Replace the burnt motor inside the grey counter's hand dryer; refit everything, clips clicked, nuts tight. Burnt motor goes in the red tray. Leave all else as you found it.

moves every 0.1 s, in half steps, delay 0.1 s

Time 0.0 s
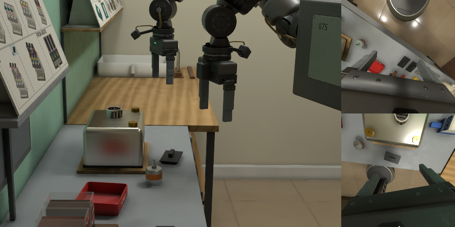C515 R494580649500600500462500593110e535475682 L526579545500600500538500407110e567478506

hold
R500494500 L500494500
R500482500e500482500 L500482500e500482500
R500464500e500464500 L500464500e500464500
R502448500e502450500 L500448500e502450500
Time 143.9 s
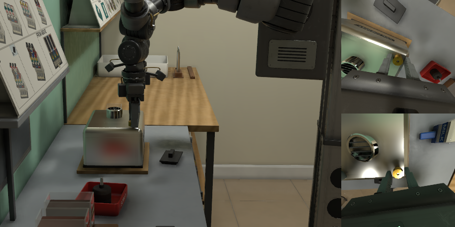C515 R472608662500600500474500596035e500515711 L473608620500600500526500403035e475496574

R500498498500378500500e498470490 L498498500500378500500
R498500498500368500500 L500500498500368500500
R500500498500366500500 L500500498500366500500e492526484
R500498500500366500500 L500500500500366500500
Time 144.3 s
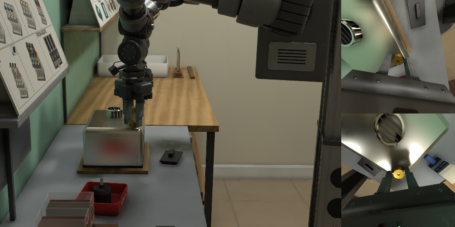C515 R472608662500600500410500544035e499510708 L473608620500600500590500455035e473502570

R500498502500366500500 L500500502500366500500
R500500500500368500500e499470482 L502500500500366500500
R498500500500366500500 L500498500500366500500
R500498500500364500500 L498500498500366500500
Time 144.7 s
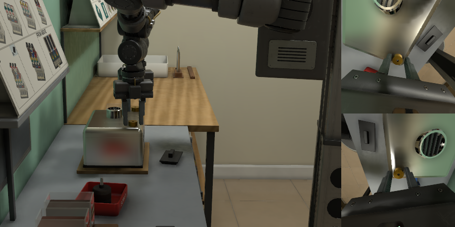C515 R472608662500600500410500457035e499504705 L473608620500600500590500543035e472507567

R500500500500366500500 L500500500498368500500
R500498500498368500500e500484492 L500500500498368500500e500522494
R500500502498368500500e500500500 L500500502498366500500
R500500502500366500500 L500500500500366502500e500514496
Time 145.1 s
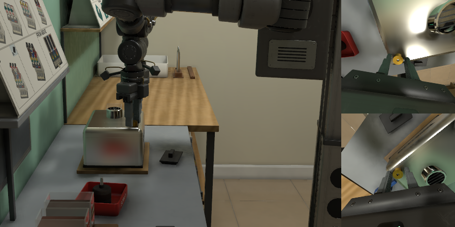C515 R472608662500600500477500403035e499501703 L473608620501600500523500597035e471512565

R500500500500366500500e500500500 L500500500500366502500e500504498
R500498498500366500500 L500500498500366500500
R500498498498368500500e500502504 L500498500500366500500e500494502
R500500500500366500500e500502502 L502500500500366500500
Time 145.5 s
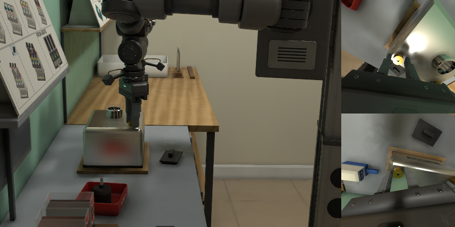C515 R472608662500600500562500422035e499500702 L473608620500600500438500578035e471513564

R500500500500366500500e500504504 L500498502498368500500e500494504
R500500502500366500500e500502502 L500500500500368500500e500500502
R500500500500366500500 L498500500500366500500e500500500
R500500500500370500480e500502502 L500500498500368500480e500496500
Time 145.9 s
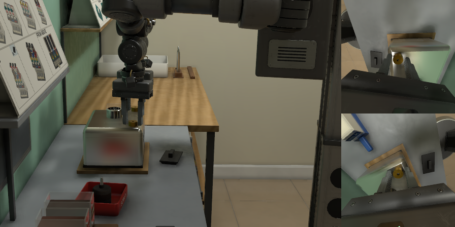C515 R472608662500600500600500500035e499500703 L472608620500600500400500500035e471513565

R500498498500408500500 L500500500500406500500
R500498500498456500500 L500498500500454500500
R500500502500488500500
hold
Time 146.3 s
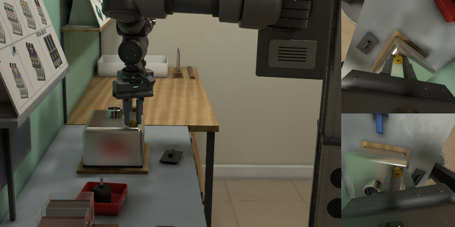C515 R472608662500600500591500541026e499500703 L472608620500600500409500459026e471513565

hold
R498500502500504500500 L500500500500504500500
R498500502500542500500 L500500500500542500500
R498500502500590500500 L500500500500590500500e502478508
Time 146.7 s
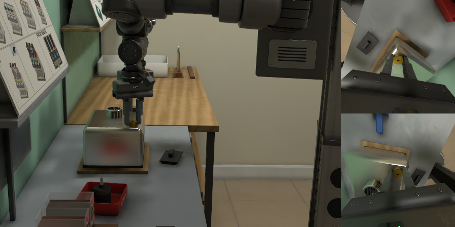C515 R472608662500600500594500533026e499501703 L472608620500600500406500467026e471512565

R500500502500624500500 L500500500500622500500
R500500502500634500500 L500500500500632500500
R500500502500634500500 L500500500500634500500e504472510
R500500502500634500500 L500500500500634500500
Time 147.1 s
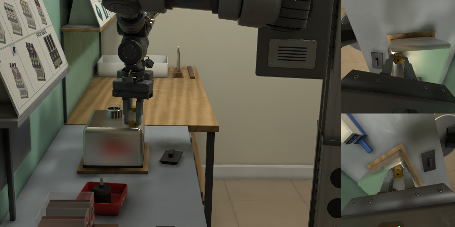C515 R472608662500600500587500451026e499507707 L473608620500600500413500549026e472507567

R500500500500634500500 L498500500500634500500e506470514
R500500500500634500500 L498500500500634500500
R500500500500632500500 L498500500500634500500e507468518
R500500500500634500500e500510506 L498500500500634500500
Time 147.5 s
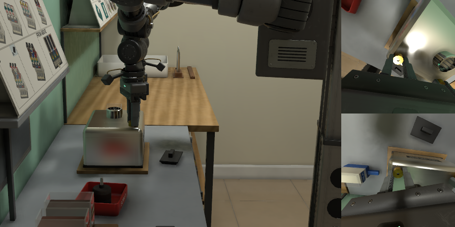C515 R471608662500600500516500401026e500513710 L473608620500600500484500599026e473502570

R502500500500634500500 L498500500500634500500
R502500500500632500500e500502500 L498500500500632500500e504492508
R502500500500634498500e500504502 L498500500500634500500
R500500498500634498500e500498498 L498500500500632500500e500504500
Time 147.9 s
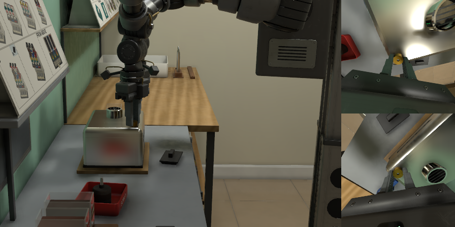C515 R471608662500600500433500426026e500514710 L473608620501600500567500574026e474498572

R500500498500634500500e498498500 L498500500502634500500
R500500498500634500500e500498498 L498500500502634500500e498504496
R500500498500636500500e500498498 L498500500502636500500e500502500
R500500498500634500500e500500500 L500500500502634500500e498508494
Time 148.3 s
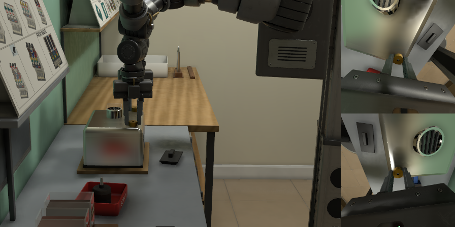C515 R472608662500600500400500507026e500514710 L473608620500600500600500493025e474498572

R500500498500634500500e500498500 L500500500502634500500e500500500
R500500498500634500500e500500500 L500500500500634500500e498504496
R498500498500634500500e498498500 L500500500500636500500
R498500498500630500500 L500500500500630500500
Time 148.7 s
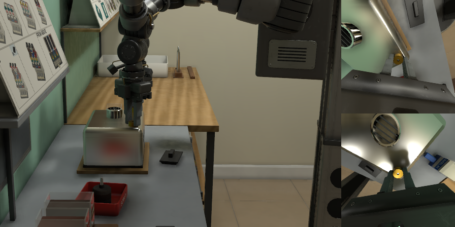C515 R472608662500600500443500582026e500514710 L472608620500600500557500418025e474498572

R498500500500594500500 L500500500500594500500
R498500500500546500500 L500500500500546500500
hold
hold
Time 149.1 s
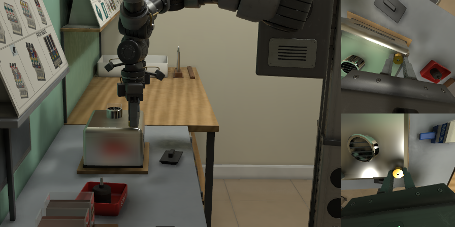C515 R472608662500600500482500598026e500516710 L472608620500600500518500402025e475496574

R500500500500500500500
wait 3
R500500500500500500510 L500500500500500500510
hold
R498500500500498500500
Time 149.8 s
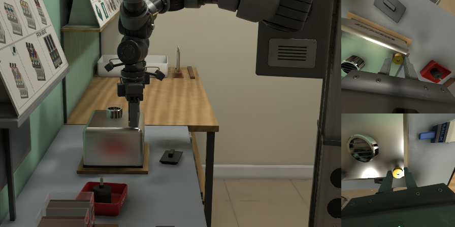C515 R472608662500600500482500598036e500516710 L472608620500600500518500402035e475496574

R498500500500468500500 L500500500500468500500
R500500500500420500500 L500500500500420500500
R500500498500382500500e496474496 L500500500500382500500
R500500498500368500500 L500500498500368500500
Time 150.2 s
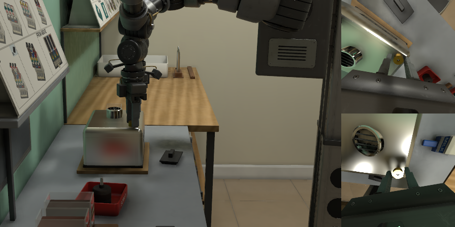C515 R472608662500600500442500582036e499514709 L472608620500600500558500418035e474499572

R500498500500366500500 L500500500500366500500
R500500500500366500500e498468488 L500500500500366500500
R500500500498366500500 L500500500500366500500
R500500500500366500500 L500500500500366500500e496522488
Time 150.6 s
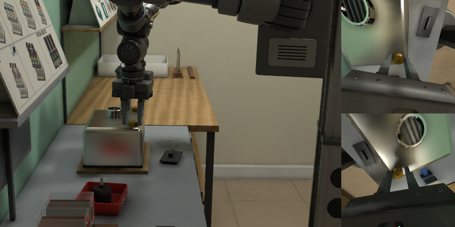C515 R471608662500600500400500505036e499508707 L472608620500600500600500495035e472505568

R500498500500366500500 L500500500500366500500
R500498500500366500500e499466478 L502500500500366502500
R500498500498368500500 L502500500498368500500
R500500500500368500500e500478488 L502500500498368500500
